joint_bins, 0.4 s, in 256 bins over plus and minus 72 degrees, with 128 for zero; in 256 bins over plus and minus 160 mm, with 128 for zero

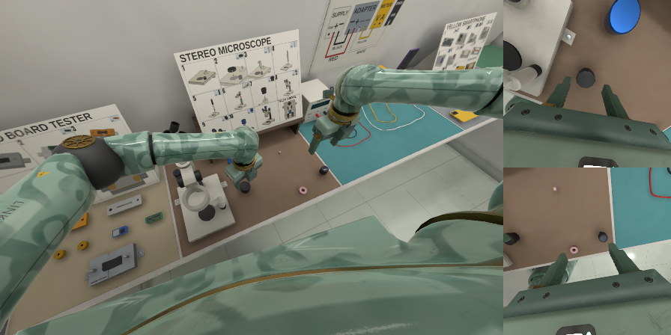R joints 95 71 -103 119 110 -93 68, 398 -339 178, 0 0 -100, 13 -99 0, 77. L joints 80 -2 -104 81 100 -89 137, 401 -73 71, 2 1 -100, 40 -92 0, 58. Torso joints 336. Base. Camera 132 -19 605, 50 -15 -85, -28 -96 0

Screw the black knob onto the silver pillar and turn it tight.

128 128 128 128 128 128 128 178 128 128 128 128 128 128 128 135 128 128 128 128
